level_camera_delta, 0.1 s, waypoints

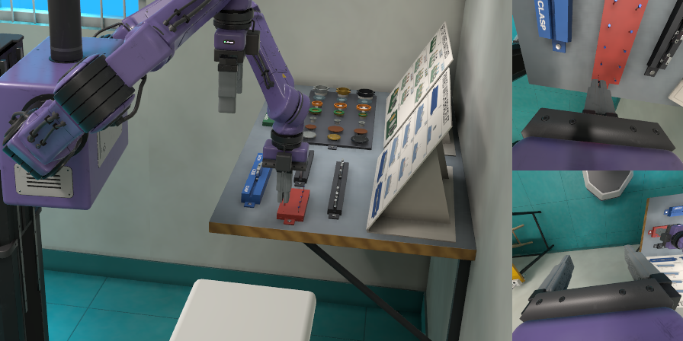R -27 477 1396, 0 100 0, 8 0 100, 94. L 89 810 1703, 0 100 0, 99 0 -16, 2. Base. Camera 868, 1 40 91, 100 -3 0

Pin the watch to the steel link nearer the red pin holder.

R499500500500500500500 L460470600500500500498 B500500499
